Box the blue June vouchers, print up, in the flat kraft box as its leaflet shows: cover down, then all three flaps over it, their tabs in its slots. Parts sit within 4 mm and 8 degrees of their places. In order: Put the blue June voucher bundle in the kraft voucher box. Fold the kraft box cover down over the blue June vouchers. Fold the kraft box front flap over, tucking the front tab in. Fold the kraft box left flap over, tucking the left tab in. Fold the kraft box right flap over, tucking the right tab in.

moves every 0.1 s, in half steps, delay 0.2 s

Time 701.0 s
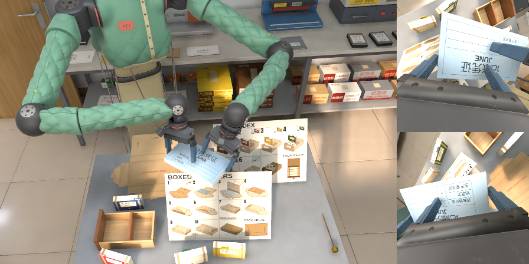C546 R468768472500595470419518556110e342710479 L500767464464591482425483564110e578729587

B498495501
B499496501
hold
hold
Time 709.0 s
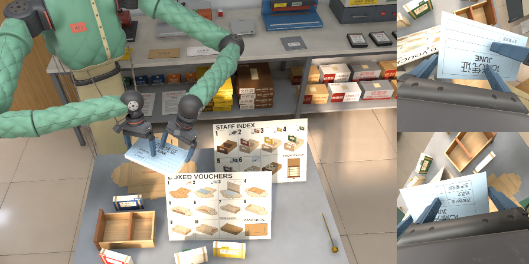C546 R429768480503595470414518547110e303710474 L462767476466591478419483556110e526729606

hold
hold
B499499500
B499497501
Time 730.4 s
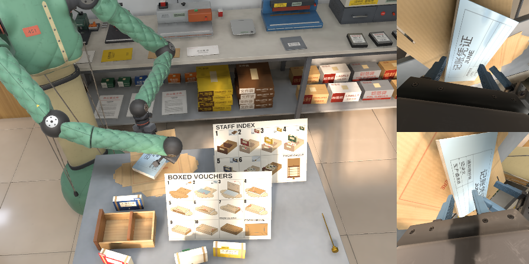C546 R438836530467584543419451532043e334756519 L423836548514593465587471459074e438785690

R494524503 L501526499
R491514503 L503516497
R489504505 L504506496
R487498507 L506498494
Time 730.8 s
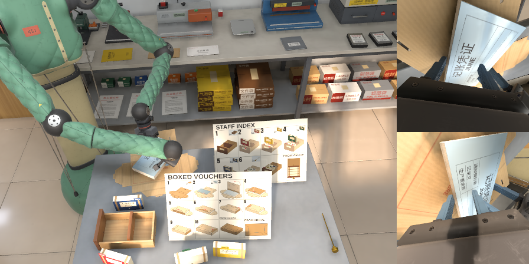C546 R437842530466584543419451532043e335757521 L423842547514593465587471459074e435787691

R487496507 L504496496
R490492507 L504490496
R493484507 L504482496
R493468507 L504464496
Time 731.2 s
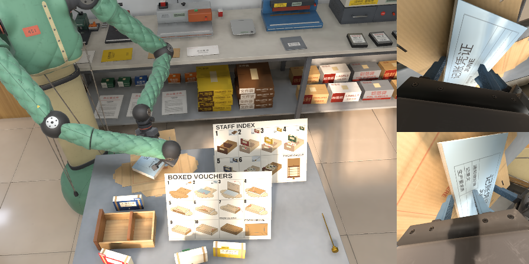C546 R436842530467584543418452532045e333759520 L424843547513593466587472458077e435787690

R493456507 L504452499
R493466507 L504462496
L504482496
R494494506
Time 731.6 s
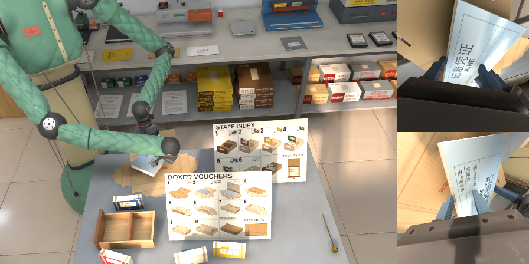C546 R436836531468585542418452533045e331758517 L424836547513593466587472458077e436786690

hold
R493496504501500501500
R492496500501506501500 L506492492497504497500
R489496494501512501500 L507492487497512497500e520486486
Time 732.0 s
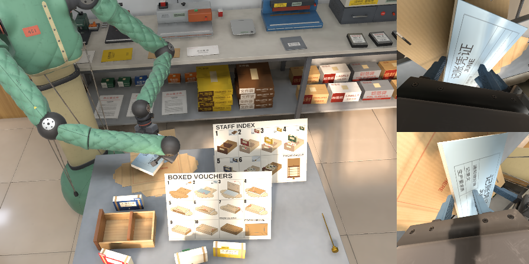C546 R436836530467585542419452533045e331757517 L424836547513593466587472458077e437786690

R486494486501522501500 L510492482497522497500
R485496478501530501500 L512492478499530499500
R481498474503532503500 L513494473499532499500
R482498476504534501500 L513494473497534497500
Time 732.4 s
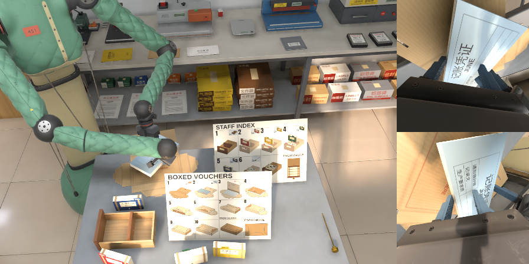C546 R435835527474585546424453544045e327758514 L425836545509593464580472447077e440783689

R482500476503534500500 L513494473496534499500
R482500478503534500500 L512494472496534499500
R483498480501534501500 L513496471497534497500
R482500481501534501500 L512496472499534499500e528480462
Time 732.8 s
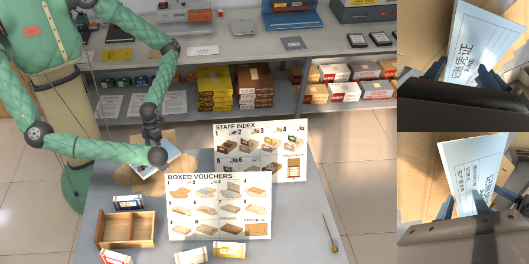C546 R432836520486585551437453561045e318762509 L427836540499593463565472429076e446778685

R483500483503534500500 L510496471497534500500e526480461
R483500483503534500500 L512496469496534499500
R485500484503534500500 L511496468496534499500
R485502487503534500500 L509498469497534500500
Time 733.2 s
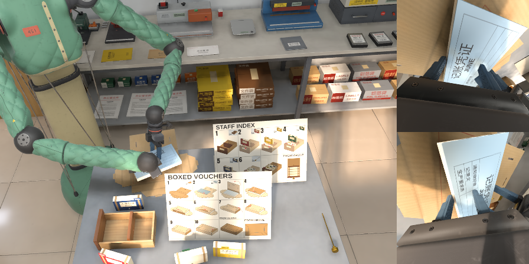C546 R430837515500585553455453576045e307765506 L430837535490593465544472415076e452774680

R486502491503524500500 L506496475497524500500
R492500497503516500500 L503496480497516500500
R496498504503508500500 L500496489499508499500
hold
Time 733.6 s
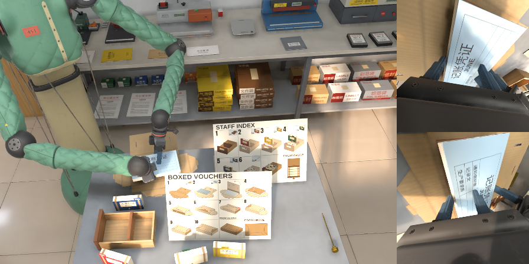C546 R427838510511585552472453584045e298769504 L432838530483593468525472407076e455772674

hold
hold
hold
R498502510 L496500496
R497508511 L497506497
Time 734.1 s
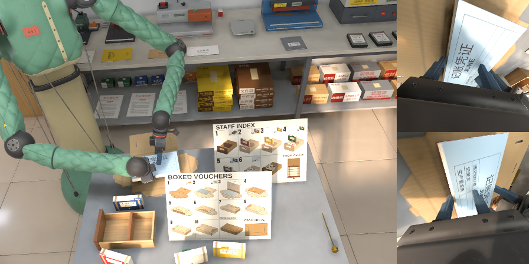C546 R427838510512585551475453584045e296770504 L432838530482593468522473406076e455771672

R498512513 L497510497
R500510511 L497508497
R500508508 L499504496
R498504507 L499502496
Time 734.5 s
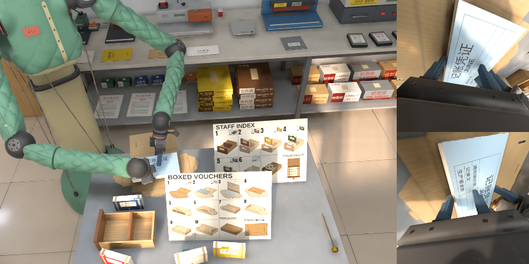C546 R427841511512585551475453584045e296770504 L432841530482593469522473406077e454772672

R499500504 L497498500
R499496499 L497494506
R499490493 L498488510497500500500
R499488490501500499500 L497490511
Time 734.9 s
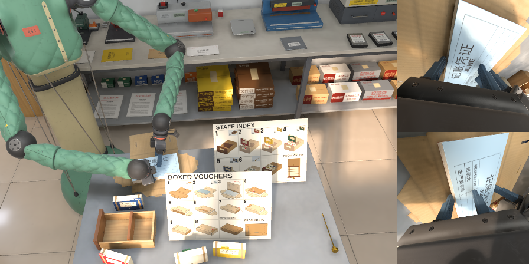C546 R427843511512585552474452584044e297771505 L432842530482593468522472407075e454773672

R499492493 L496492507
hold
hold
hold
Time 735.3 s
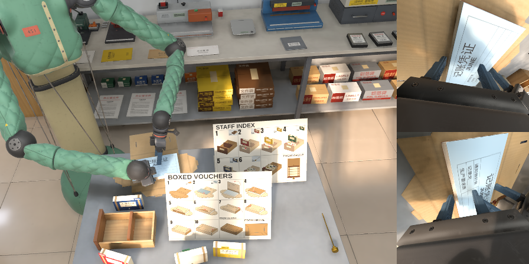C546 R427841509512584552474452584043e297770505 L432841532482593467522471407074e454772675

R497480497496500501500 L497472508501500499500
R497464491489502503500e513488493 L495448521504500496500
R502460479480502505500 L489456555510502493500
R506470466476504509500 L477480591514502489500
R515482452473504509500 L471498608516502488500e515470553
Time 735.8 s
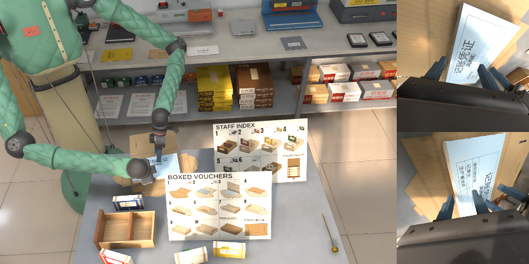C546 R427838508512586549475455586043e297769503 L432836534483593468522472406074e456770676

R518498447473504509493 L471506608517502489480
R520508442472504508500 L471510611517502489500
R518514444472504508500 L470510607517502489500
R515520447472504508500 L470514610517504489500
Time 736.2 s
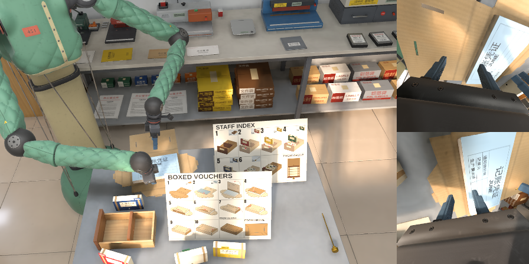C546 R430835498507595532480470593040e302762500 L427835555491597479518481404074e459763688

R512528458473504509500 L471522603517504489500
R505534473479504507500 L480536572513502490500
R500534492484502504500 L489548535509500495500e493512498
R494528497 L494540511
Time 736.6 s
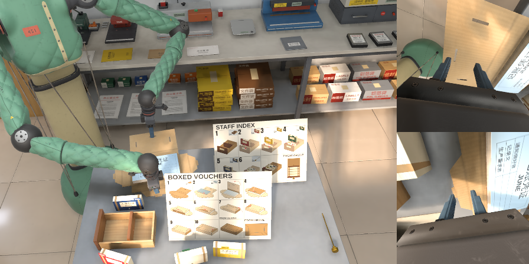C546 R434840487501599512484488598036e311757501 L421838578499600491515491402054e460758700

R497518500497500500500 L497520500
R497512500 L497512500
R497508503 L499508501
L499502501
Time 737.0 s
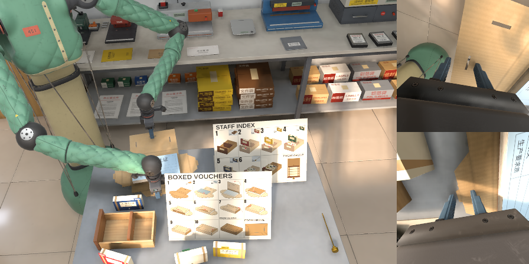C546 R434847486499600505486495599036e313757503 L420847582501600495515495401054e458759701

hold
L497498500
hold
L497498500497500500500
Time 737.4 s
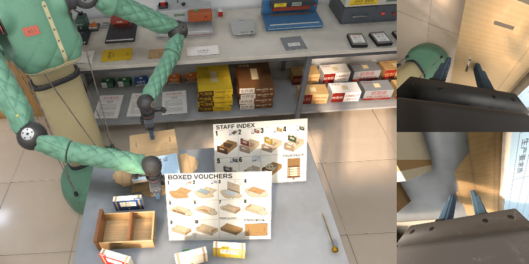C546 R434848486499600505486495599036e314758503 L420848582501600495515495401054e458760701

R497500506 L499500499484502498500
R496498507 L501504496470502495500
R497498508 L503502492463500494500
L500498489466500494500
L499482493
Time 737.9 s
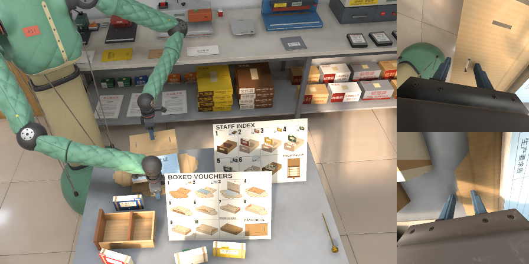C546 R434848486499600504486495599036e313758503 L421849581502599484514484402054e457758705

R496498504 L497462497499500499500
L499438490507500502500e520484478
L499424482511500503500e525484468
L502412470e523488464
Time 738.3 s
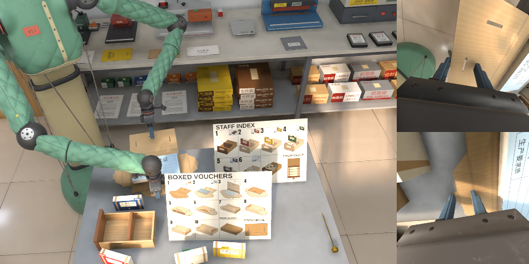C546 R434848487499600505486495599036e313758503 L421846580505595471513470405055e457756710

L504408458503500500500e519496459
R497498503 L505416445e515504449
L507430432
L507450424500500500500
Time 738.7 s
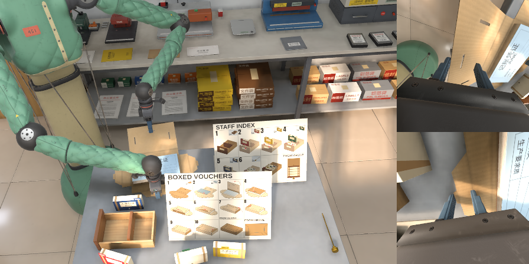C546 R434848487499600505486495599037e313758503 L422828575503597476514476404056e462753704

L509466417503500500500
L509488417513500502500
L507504427518500502500
L502508456513500502500
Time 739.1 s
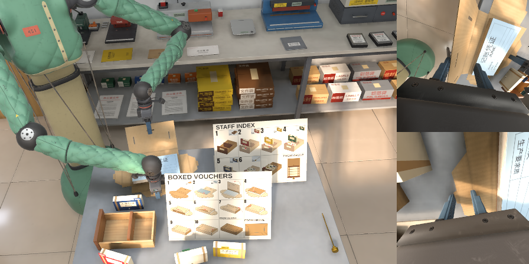C546 R434848486499600505486495599036e313758503 L424818559503597477514477404055e462758690

L499510484
hold
hold
L499496501
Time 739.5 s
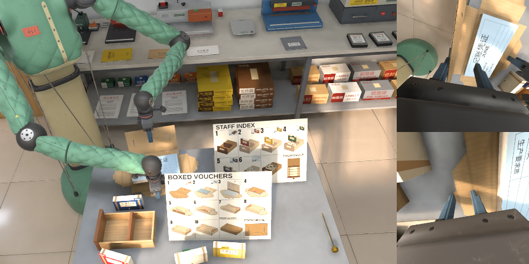C546 R434848486499600505486495599036e313758503 L425819549502599487514487402054e461763677

hold
hold
hold
hold
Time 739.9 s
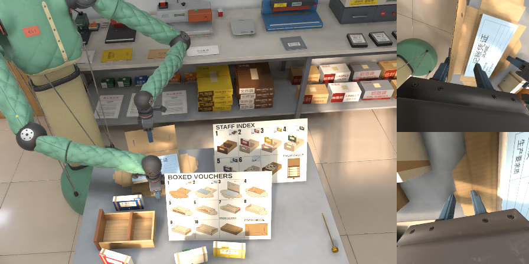C546 R434848487499600505486495599036e313758503 L425819549502599486514486402054e461763677

hold
hold
L499498501
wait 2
L497498500
hold
L496498504499500499468
L494500525496500499500
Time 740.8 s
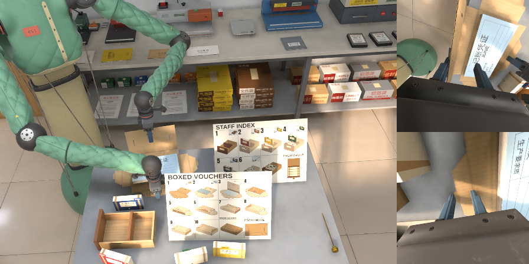C546 R434848487499600505486495599036e313758503 L425819549502599486514486402054e461763677

L492504544494500500500
L492502535
L494498514499500499500
hold
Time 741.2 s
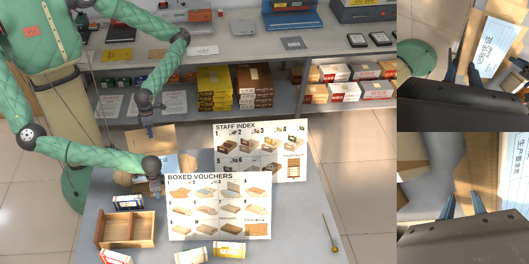C546 R434848487499600505486495599036e313758503 L425820555502599483514483402022e461761683

L497498497500500500478
hold
hold
hold
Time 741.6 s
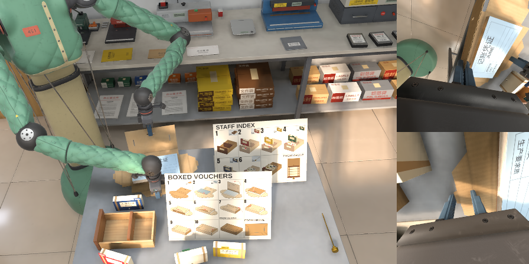C546 R434848487499600505486495599036e313758503 L424820555503598483514483403001e461761684

L499496501
L500486492510500502500e506500463
L500474477520500503500
L502464456528500503500
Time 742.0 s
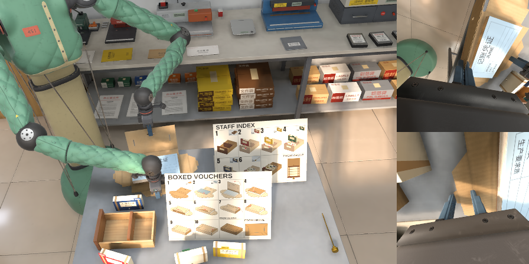C546 R434848487499600505486495599036e313758503 L425820555502599483514483402001e461761685

L504460446532500505500
L504464449523500503500
L502472459508500500500
L503480466
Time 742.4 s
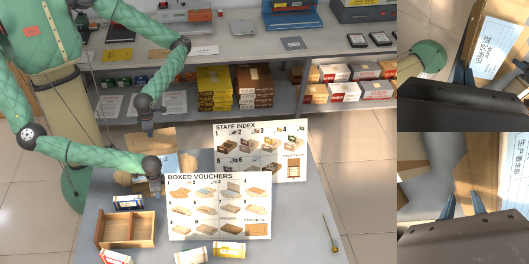C546 R434848487499600505486495599036e313758503 L426813546499600505514505401001e462763667

L502486468
L502492470500500500500
L499494476503500500500
L496496496499500499500
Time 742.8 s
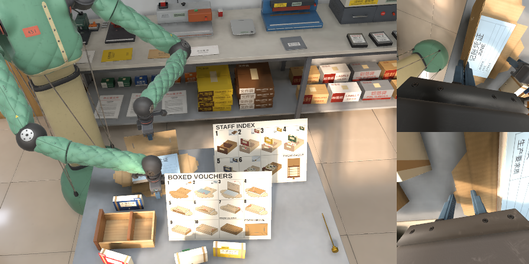C546 R434848487499600505486495599037e313758503 L427811539499600508514508401001e462763657

L494496517493500498500
L495494518
L497494508496500499500
hold
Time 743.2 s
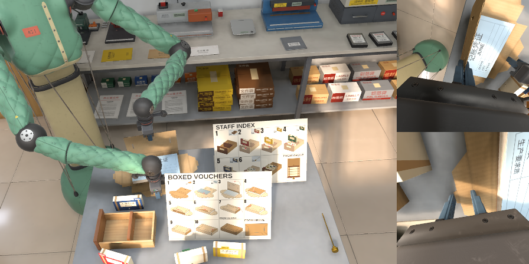C546 R434848487499600505486495599036e313758503 L427811540499600508514508401001e462763656

hold
R499494496504500501500 L497496497499500499529
R499492490508500500500 L497496494496500499540
R499488490511500500500 L502502479483500497540
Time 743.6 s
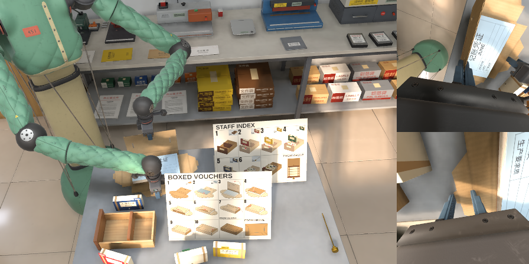C546 R434848486499600505486495599036e313758503 L427811540499600508514508401001e462763657

R499486493513500502500 L505510459470500495535
R497488497 L507512438465500495500
R496492499503500500500 L507510424463500494500
R496496499 L506516422461500494500
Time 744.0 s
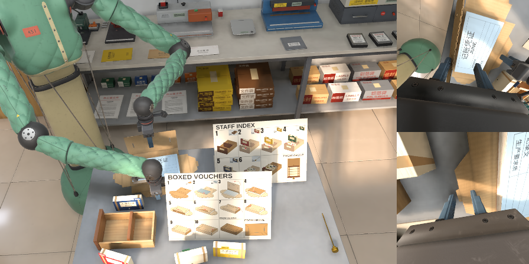C546 R435846485498599513486487598036e315757504 L428812534501600493514493401055e461764658

L506524431461500494500
L507530444461500494500
L504532458461500494500
L499530501461500494500
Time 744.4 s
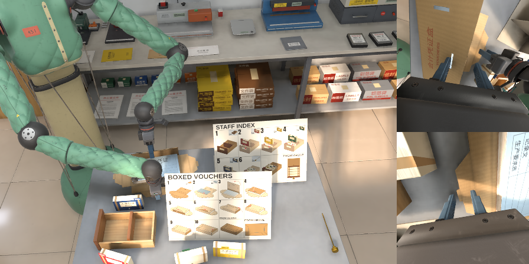C546 R435846484498599514486486598036e315757504 L430816518505594467513466407054e458769658

L492522549462500495500
L487518582469500497500e491496614
L483522594477500497500e492488607
L483532589489500497500e493488588
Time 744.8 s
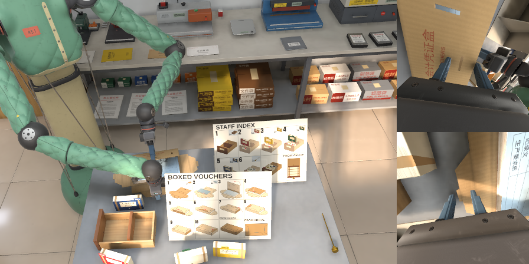C546 R435846484498599514486486598036e315757504 L430822521508581442512442420054e453773672

L484544582496500499500e490490571
L489542561e491494548
L492538544e492498530
L492526527
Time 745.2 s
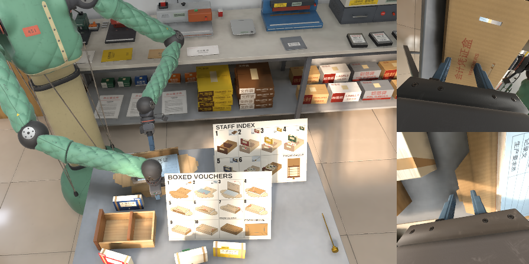C546 R434846484498599514486486598036e315757504 L427830539509576436511435424055e452770693

L495514515
hold
hold
hold
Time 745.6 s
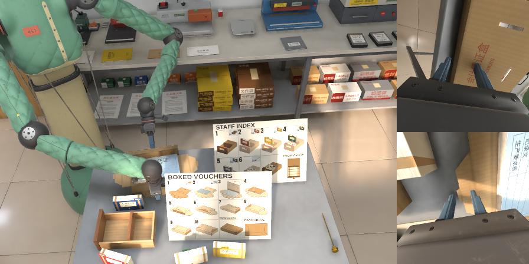C546 R435846484498599514486486598036e316757504 L426835544509576436511435425055e450770700

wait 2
R497496500 L497502489
R496498499 L499508476
R496502499494500500500 L498512472501500501500
R496504501489500497500 L499516476
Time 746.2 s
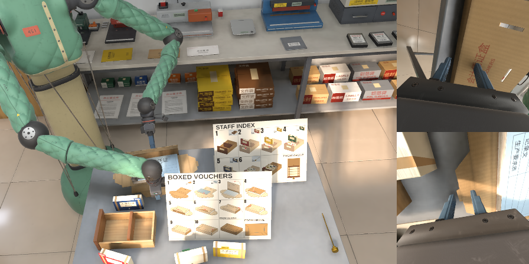C546 R435846484498599514486486598036e316757504 L426835543509576436511435424055e450770699

R497504506489500497500 L499518482
R496504504490500498500 L500518483e496512473
R499500504494500500500 L500516489e498508477
R497500503 L500516494e499508482
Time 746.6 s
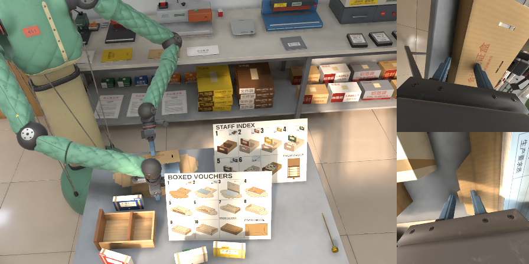C546 R434847484499600508486492599036e314757503 L427839537509577436511436424055e448774694

L499510499e499506487
Le500504489
L497500500
hold
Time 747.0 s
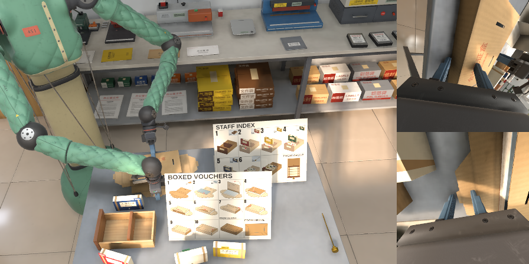C546 R434848485499600505486495599036e314758503 L427842536509577436511436424055e447776692

hold
R496498504 L499498499
R496498507 L497498497
R494498511
R494498514
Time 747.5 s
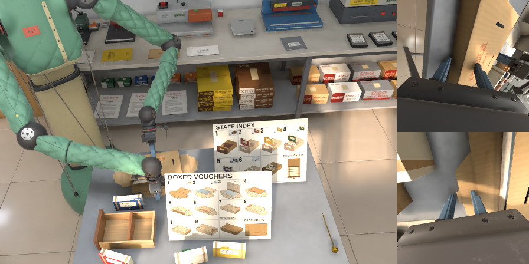C546 R434848485499600505486495599036e314758503 L427842536509577436511436424055e447776692

R496494510
R499490504
R499490496 L497498500
R500494492
